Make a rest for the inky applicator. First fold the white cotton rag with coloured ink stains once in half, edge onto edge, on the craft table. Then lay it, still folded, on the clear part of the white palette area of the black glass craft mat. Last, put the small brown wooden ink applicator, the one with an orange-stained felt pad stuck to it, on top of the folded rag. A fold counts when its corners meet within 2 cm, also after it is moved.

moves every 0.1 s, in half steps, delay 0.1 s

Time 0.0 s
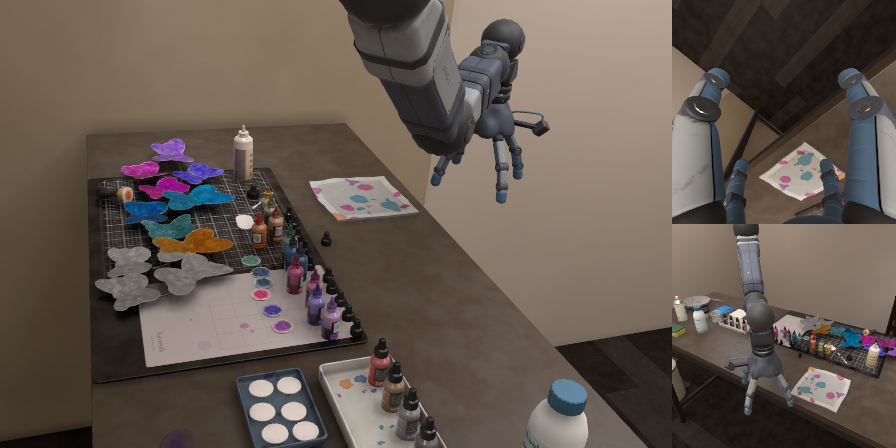C528 R571625538500600500405500469150t500414647i586500647m500586647r414500647e540581482

hold
Ri503500499r497500499
Ri511500495r489500495
Ri517500491r483500491
Ri521500487r479500487
Ri516500489r484500489
Ri511500492r489500492
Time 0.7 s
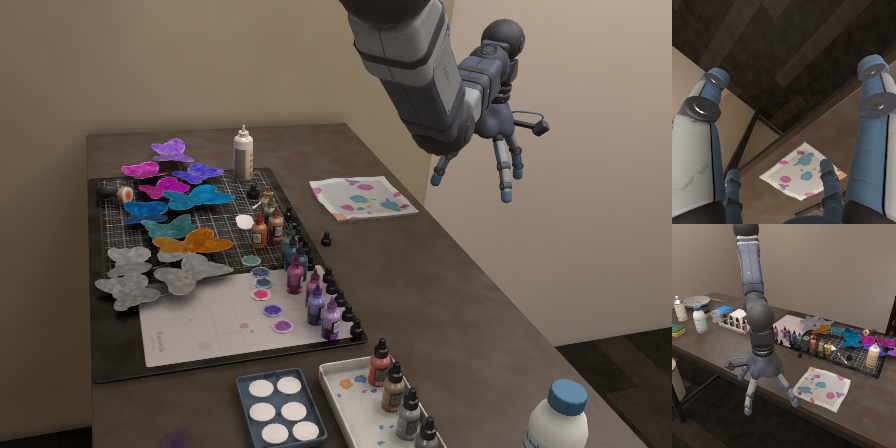C528 R571625538500600500405500469150t500414647i607500635m500586647r393500635e540581482

Ri507500495r493500495
Ri505500496r495500496
hold
R492500506500510500500t500504500m500496500
R479500512500524500500t500507500m500493500
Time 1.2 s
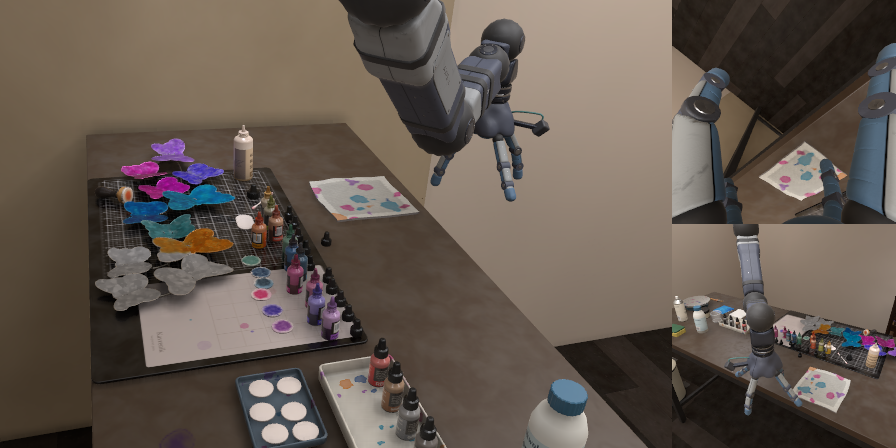C528 R571625538500600500404500472150t500415647i612500631m500585647r388500631e540581482

R469500517503534499500t500510500m500491500
R466500518503538499500t500510500m500490500
R466500518500538500500t500509500m500490500
R470498519499536502500t500507500m500489500
R468500519499536502500t500505500m500489500
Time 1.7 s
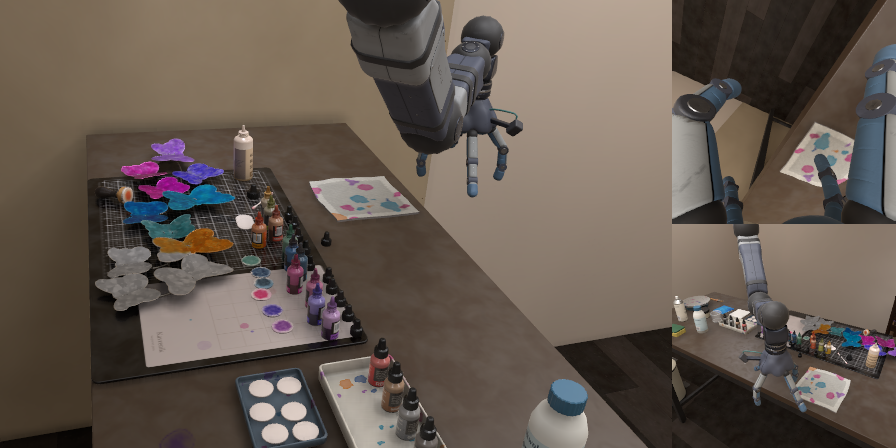C528 R562624543500600501400500505123t500430647i612500632m500569647r388500632e535581484

R468500519500536500500t500505500m500489500
R466500518500536500500t500506500m500489500
R469500517499536502500t500507500m500489500
R476500513499528502500t500508500m500489500
Rt500508500m500489500
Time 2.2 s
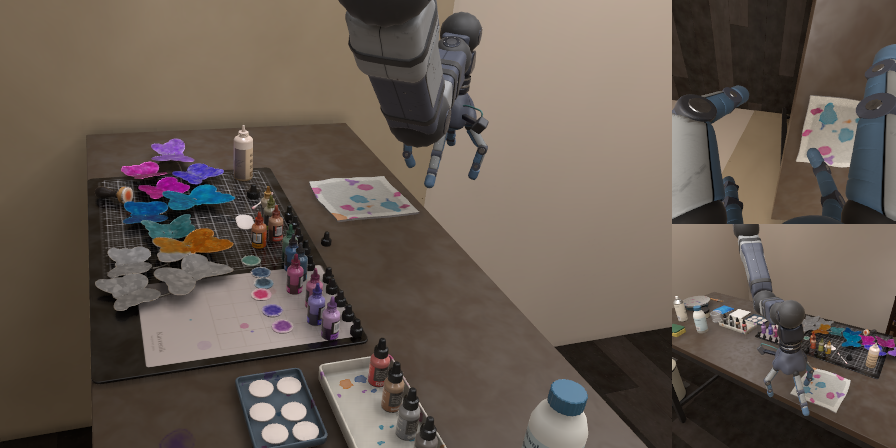C528 R554625548500600500407500536096t500440647i612500632m500552647r388500632e532580487

Rt500508500m500488500
R500500500t500508500m500488500
Rt500508500m500488500
Rt500509500m500488500 B500500501
Rt500510500m500488500 B498498505
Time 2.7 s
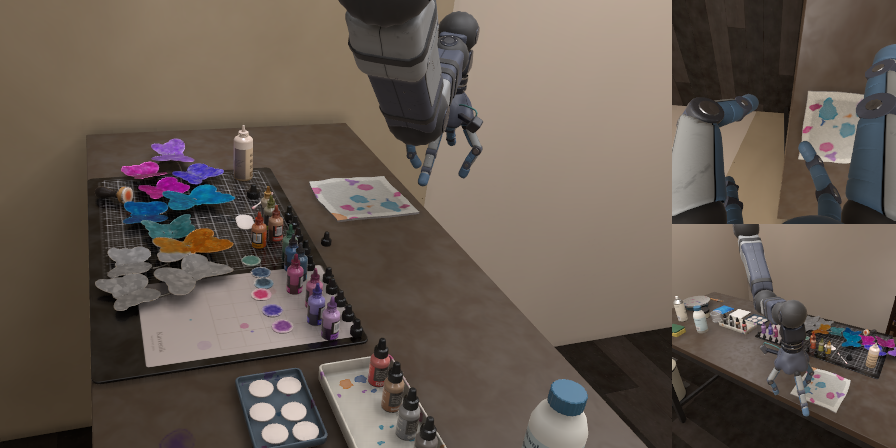C528 R553625548500600500407500537066t500453647i612500632m500535647r388500632e531580487

Rt500510499m500488499 B496494514
Rt500511499m500494499 B493489524
Rt500511500m500496500 B491485533
Rt500511500m500498500 B488481541
Rt500508500m500499500 B486477550
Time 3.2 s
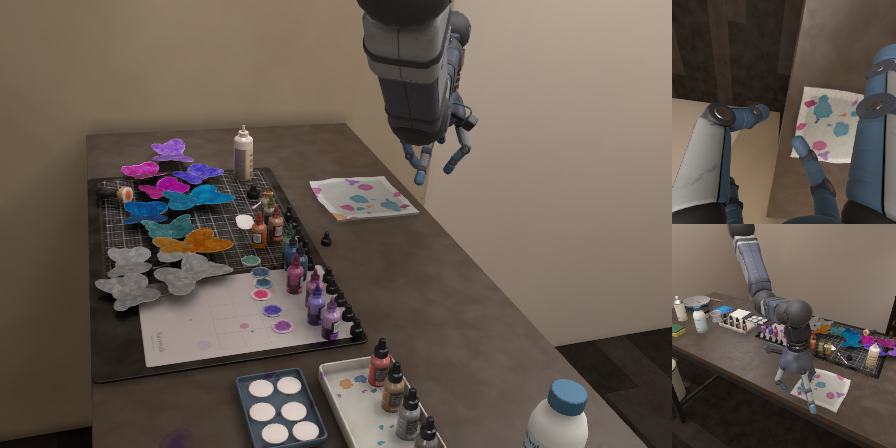C528 R549625549500600500404500529041t500468647i612500632m500525647r388500632e532580487

Rt500505498i502500498m500490496r498500498 B484474557
Rt500501500i503500497m500499500r497500497 B483471563
Rt500502501 B481469569
Rt500505499i502500498m500495498r498500498 B480467574
Rt500500501i504500497m500502500r496500497 B479465577
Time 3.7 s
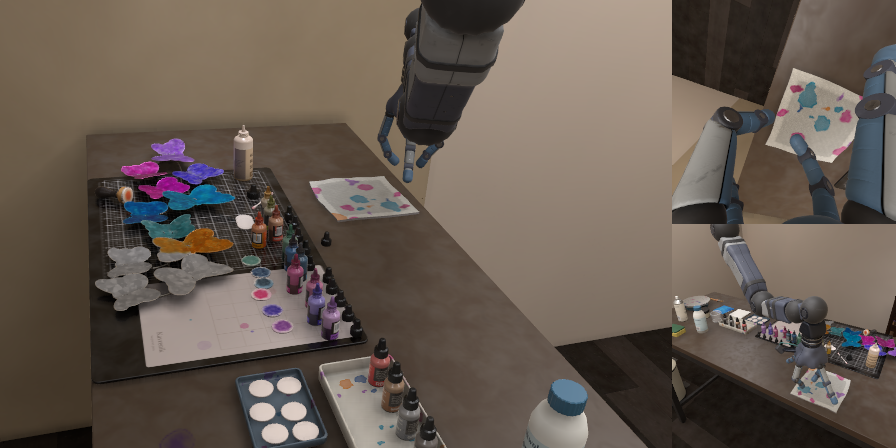C528 R536625552500600500400500503029t500476646i611500633m500521646r389500633e536580488

Rt500501500m500500499 B479463579
Rt500499501m500505502 B479462581
B479463582
Rm500502501 B479463581
B479464578
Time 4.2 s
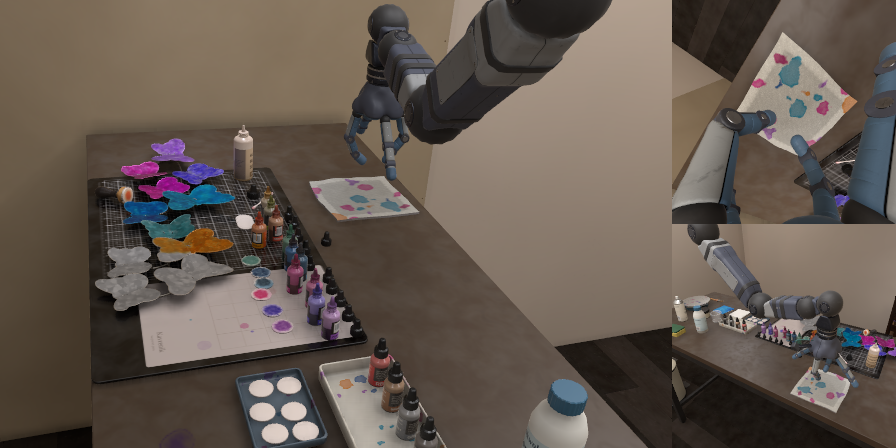C528 R520625552500600500404500473031t500476647i614500629m500523646r386500629e539580490

B479466575
B481468571
B482470566
B484473559
B486477552
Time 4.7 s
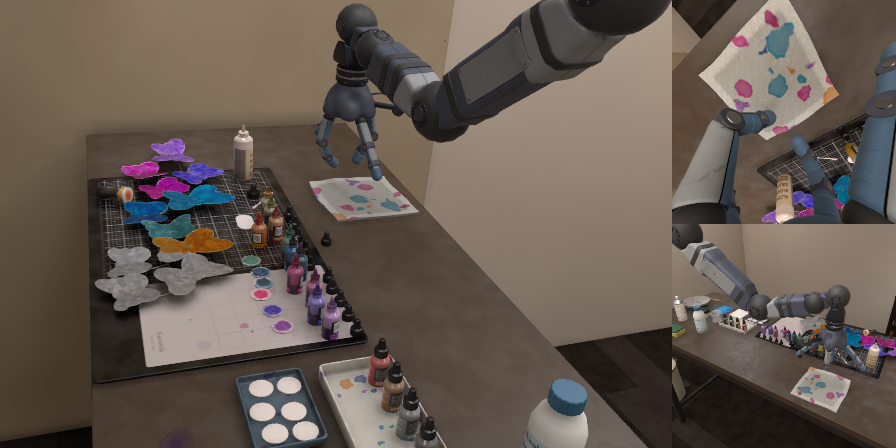C528 R507625547500600500414500449031t500476647i615500629m500523646r385500629e542580493

B488480545
B489484536
B492488527
B495492518
B498496509
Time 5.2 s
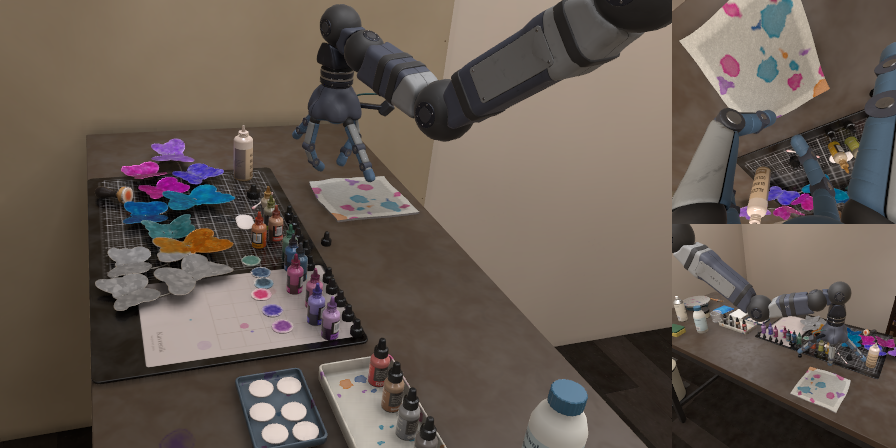C528 R502625544500600500421500439031t500476647i615500629m500523646r385500629e543580494

hold
hold
hold
R497510501500514500500
R496522501500526500500
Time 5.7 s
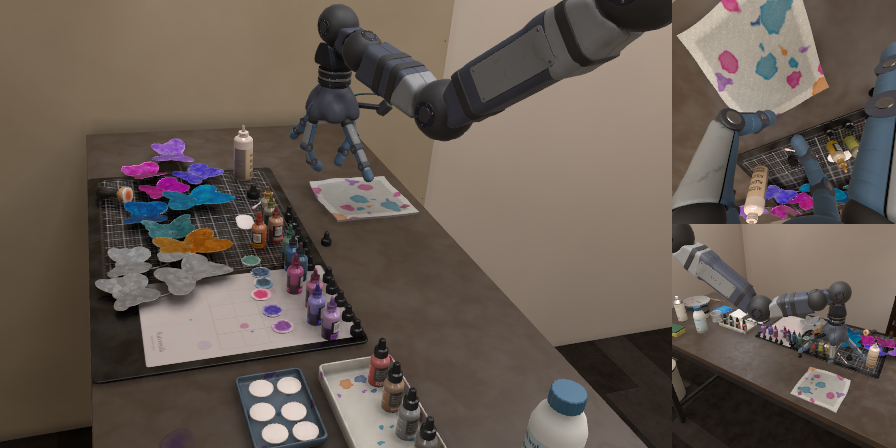C528 R501625544500600500419500442031t500476647i615500629m500523646r385500629e542580494

R494528500500530500500
R494532500500530500500
R493538502500526500500
R496544501500522500500
R497542501500514500500
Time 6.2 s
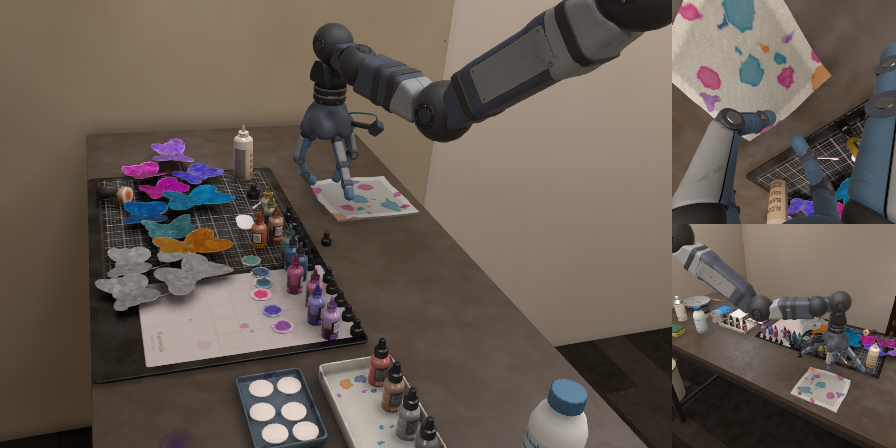C528 R499635544500600499407500464031t500476647i615500629m500523646r385500629e542580493

R500536500500506500500
R500520500
R500508500
hold
hold
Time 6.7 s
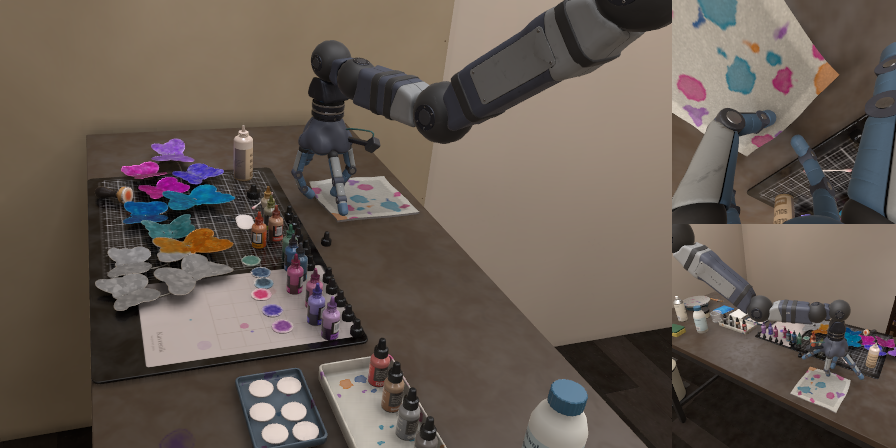C528 R499640544500600499406500467031t500476647i615500629m500523646r385500629e542580493

hold
R501504498
R501508498
R499512497500498500500
R498512499
R500512500
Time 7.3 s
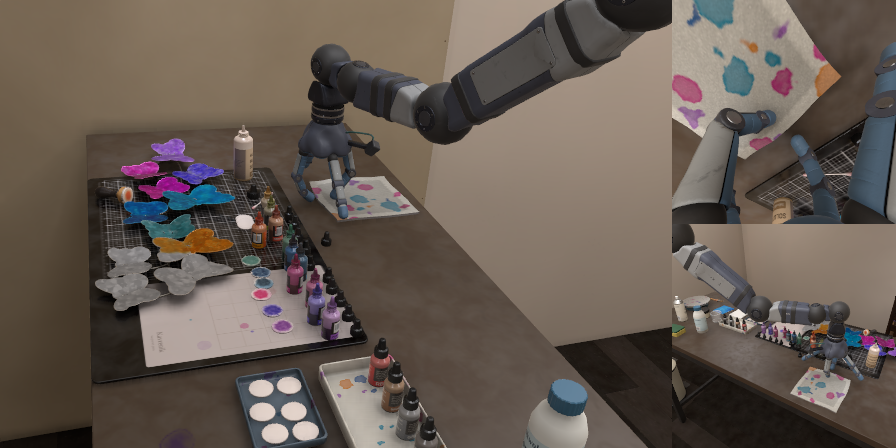C528 R499642544500600499406500466031t500476647i615500629m500523646r385500629e542581493

R502512501
R500500500
hold
hold
R501500498
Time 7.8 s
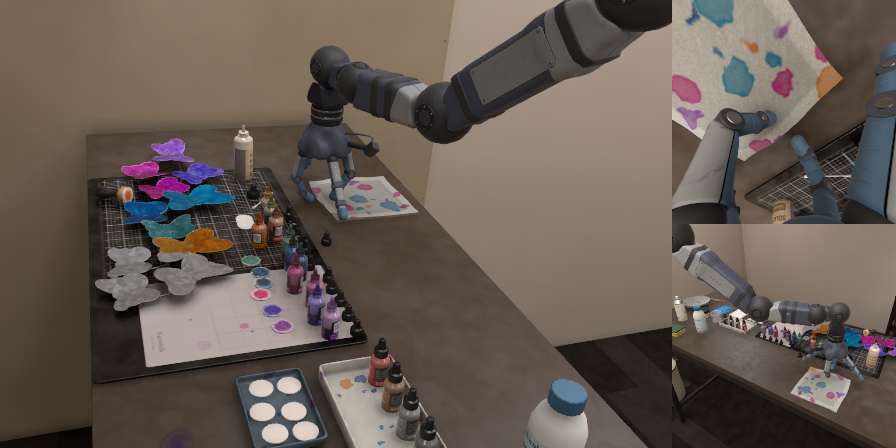C528 R499642544500600500406500466031t500477646i615500629m500523646r385500629e542580493

hold
hold
Rt500502500m500498500
Rt500505500m500495500
Rt500505500
Rt500505500m500495500
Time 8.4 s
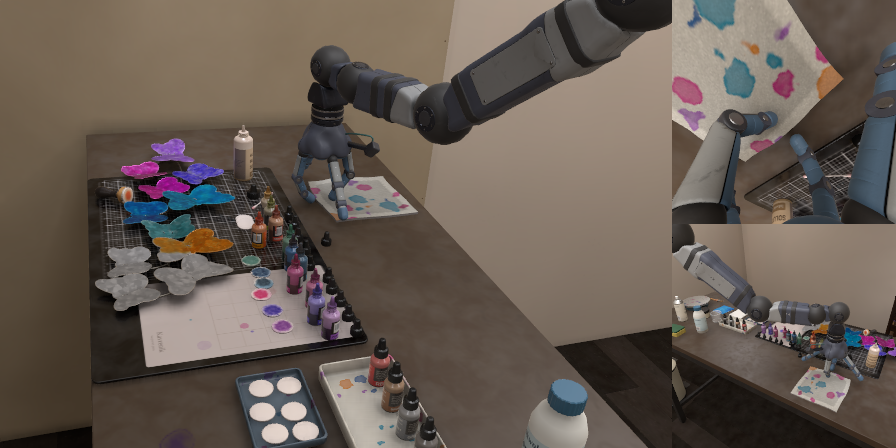C528 R499642544500600500406500466025t500480647i615500629m500521647r385500629e542581493

Rt500505500m500495500
Rt500505500m500495500
R500502500t500505500m500495500
R500504500t500505500m500495500
R500506500t500505500m500495500
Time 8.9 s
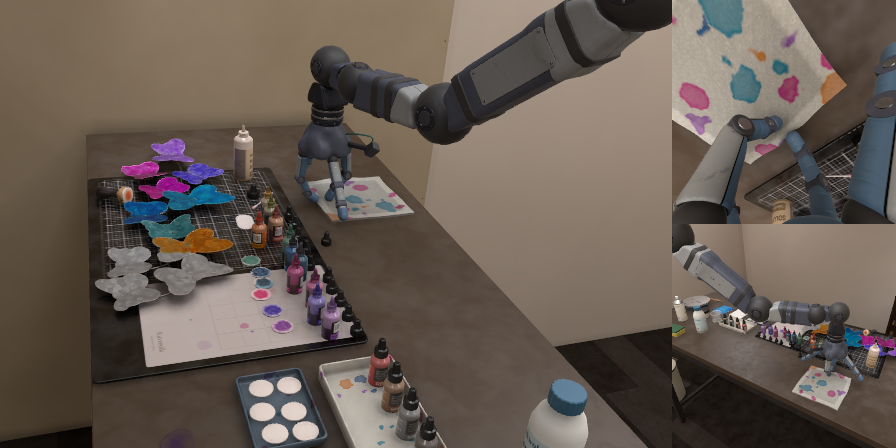C528 R499642544500600500406500466011t500487647i615500629m500514647r385500629e542581493

R500506500t500505500m500494500
R501508498t500504500m500494499
Rt500499500m500494499
Rt500502499m500496498
Rt500511494i497500503m500483490r503500503
Rt500519489i494500505m500473482r506500505
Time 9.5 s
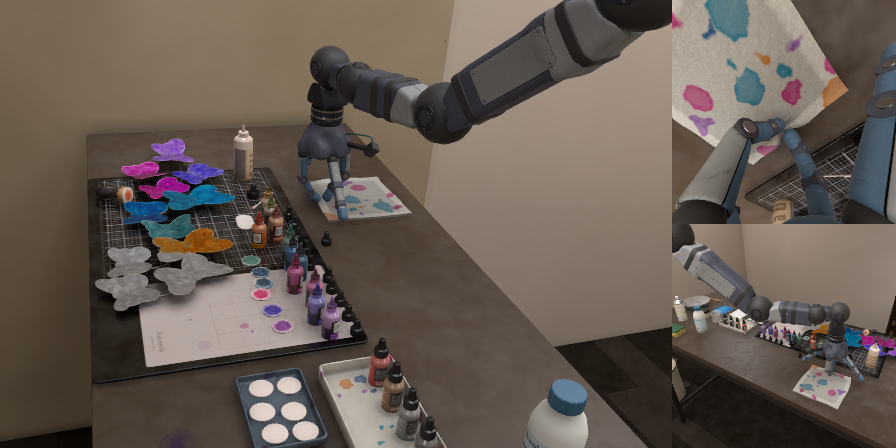C528 R499642544500600500406500466002t500491647i614500630m500509647r386500630e542581493

R501508498t500523485i494500505m500468476r506500505
Ri494500505r506500505
Ri494500505r506500505
Ri494500505m500468476r506500505
Ri494500504r506500504
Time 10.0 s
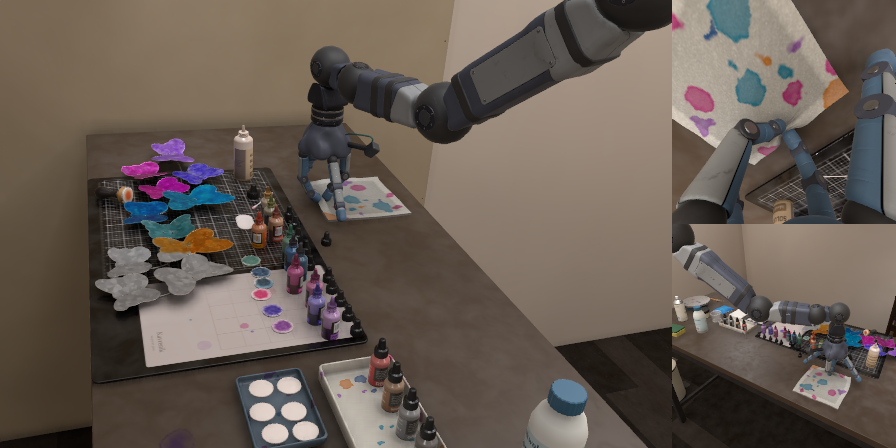C528 R499642544500600500406500466001t500492646i606500636m500509647r394500636e542580493

hold
R503496499i497500502r503500502
R507486498i496500502r504500502
R513476500
R520466505i497500502r503500502
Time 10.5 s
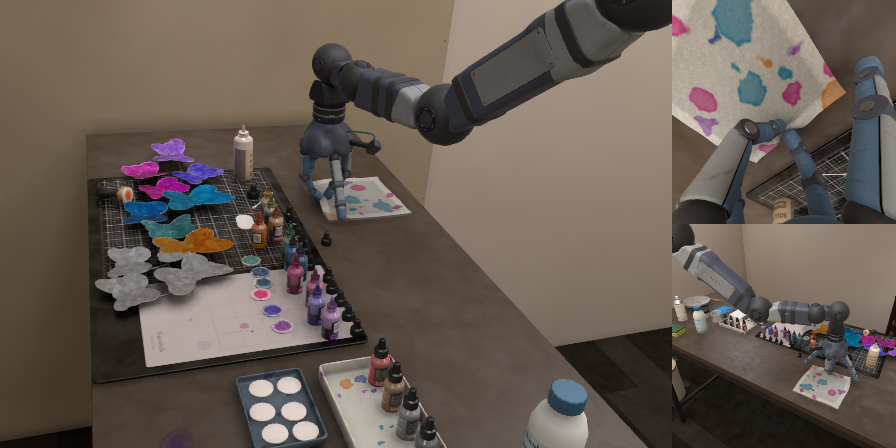C528 R501640544500600499406500466001t500492646i598500641m500509647r402500641e543581493

R526462509i496500502r504500502
R536464513
R547470517i498500501r502500501
R555482519i498500501r502500501
R559494520i498500501r502500501
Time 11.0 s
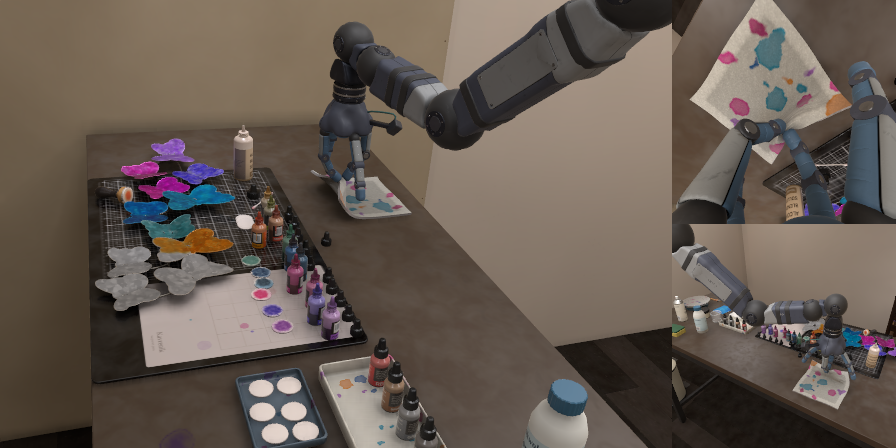C528 R512631548500600500406500466001t500492646i594500643m500509647r406500643e549584494

R559506520
R557516520
R554522517i498500500r502500500
R549522517
R543522515i498500501r502500501
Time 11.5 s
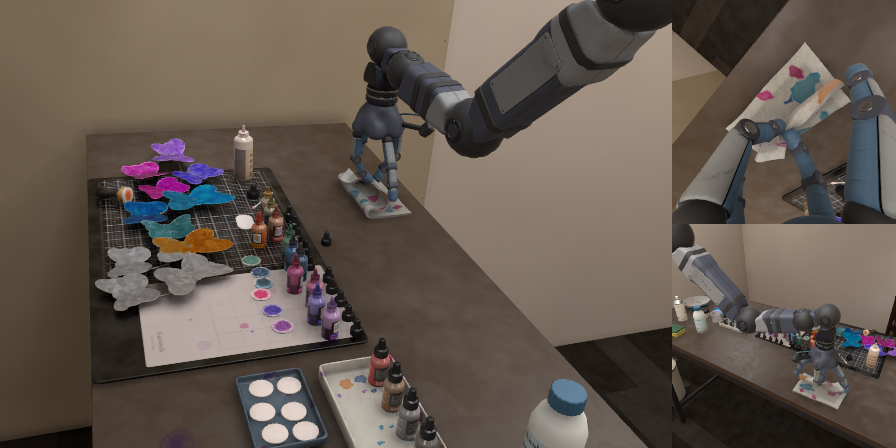C528 R525635552500600499406500466001t500492646i591500645m500509647r409500645e555586495

R536520513
R519512507
R506504502
hold
hold
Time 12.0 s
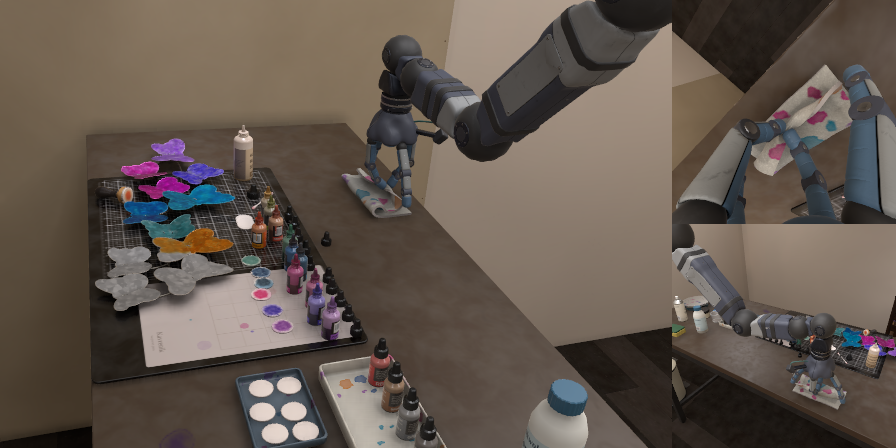C528 R531638554500600499406500466001t500492646i590500645m500509647r410500645e559588495

hold
Rt500518488i501500499m500472480r499500499
Rt500495498i510500494m500497494r489500494
Rt500471502i518500489m500531501r482500489
Rt500459501i518500489m500539501r482500489
Rt500465501i513500491m500545501r487500491
